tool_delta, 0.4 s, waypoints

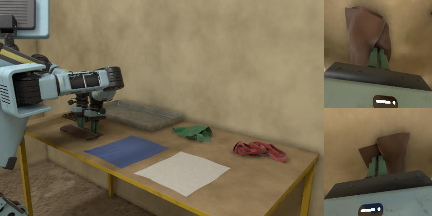R -360 551 1551, -10 99 -11, -64 -15 -75, 6. L -451 551 1628, -9 99 -12, 64 15 75, 6. Base. Camera 1366, 0 26 97, 100 -1 0

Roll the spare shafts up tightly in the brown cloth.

R501502503500501500508 L500497501501501500507
